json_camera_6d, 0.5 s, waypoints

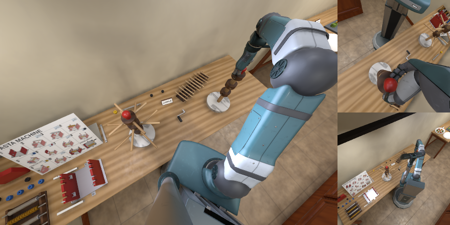R 428 -253 671, 48 1 88, -63 70 34, 44, tips 15 17 124, 24 77 125, 6 77 125. Base. Camera 1737, 0 -43 -90
{"arm": {"position": [0.428, -0.253, 0.671], "rotation": [0.609, 0.719, -0.336, -0.633, 0.695, 0.341], "gripper": 0.044, "thumb": [0.015, 0.017, 0.124], "index": [0.024, 0.077, 0.125], "middle": [0.006, 0.077, 0.125]}, "base": [0.000, 0.000, 0.000]}

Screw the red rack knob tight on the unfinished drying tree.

{"arm": {"position": [0.428, -0.253, 0.672], "rotation": [0.608, 0.719, -0.337, -0.633, 0.695, 0.341], "gripper": 0.021, "thumb": [0.015, 0.027, 0.123], "index": [0.023, 0.069, 0.125], "middle": [0.006, 0.071, 0.124]}, "base": [0.000, 0.000, 0.000]}
